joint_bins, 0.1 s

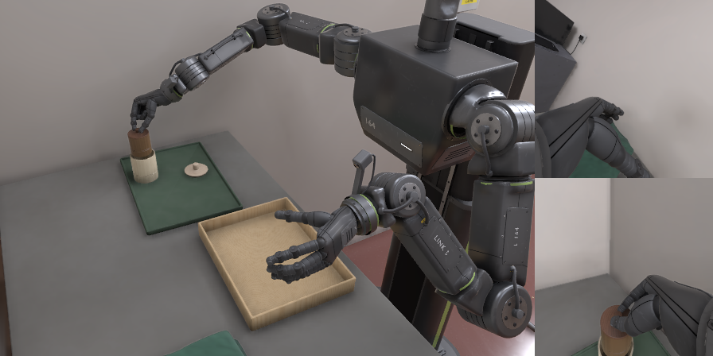R joints 83 87 -98 104 38 -37 110, 551 -474 164, 51 31 -80, 61 -79 8, 3, tips 15 28 105, 13 49 106, 6 37 56, -8 35 49, -18 34 45. L joints 12 28 -9 143 0 -73 115, 512 198 299, 80 -57 -19, -58 -82 5, 81, tips 13 10 103, 18 -89 104, 3 -89 105, -11 -90 102, -24 -88 86. Torso joints 715. Base. Camera 770 633 758, -40 -72 -57, -88 48 1

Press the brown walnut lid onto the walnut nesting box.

124 126 126 127 119 130 137 2 128 128 128 128 128 128 128 128 128 128 128 128 128 128 128 128 128 128 128 128 128 128 255 128 128 128 128 128 128 128 128 128 128 128 128 128 128 128 128 128 128 128
